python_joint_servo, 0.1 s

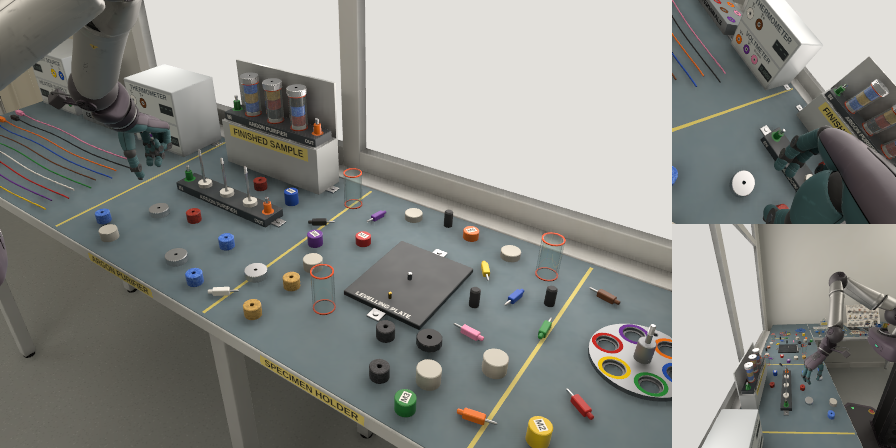R joints 17 62 56 117 52 -35 -90, 458 257 128, 0 0 -100, 80 60 0, 38, tips 15 20 124, 24 73 126, 6 73 125, -10 40 66, -22 39 59. Torso joints 784. Base. Camera 103 -806 665, 51 66 -55, 78 -63 -4
arm.servo_j([0.292, 1.083, 0.983, 2.045, 0.907, -0.618, -1.571])
arm.gripper.move(0.038)
arm.move_thumb(0.015, 0.020, 0.124)
arm.move_index(0.024, 0.073, 0.126)
arm.move_middle(0.006, 0.073, 0.125)
arm.move_ring(-0.010, 0.040, 0.066)
arm.move_little(-0.022, 0.039, 0.059)
torso.move(0.784)
base.move(0.000, 0.000, 0.000)

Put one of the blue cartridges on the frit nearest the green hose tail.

arm.servo_j([0.163, 1.154, 1.011, 2.087, 0.837, -0.736, -1.495])
arm.move_ring(-0.010, 0.041, 0.066)
arm.move_little(-0.021, 0.039, 0.059)
